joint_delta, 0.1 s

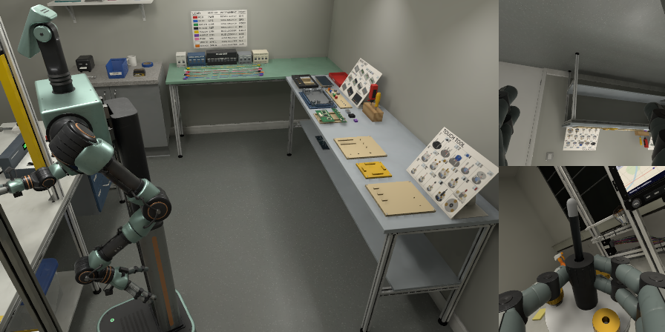R joints -35 13 112 -7 19 135, 443 -247 1113, 98 19 7, 20 -87 -45, 21, tips 0 -20 145, 12 18 146, -12 18 146. L joints -40 7 101 1 -111 84, -27 299 881, -76 10 -64, -14 -99 0, 126, tips 0 75 145, 12 -74 147, -12 -74 147. Torso joints 924. Base. Camera 76 1258 1964, -41 -73 -54, -87 50 -1

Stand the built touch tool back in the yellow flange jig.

R477568466380607541485t500530485i500473487m500472487 L500500500499500500500
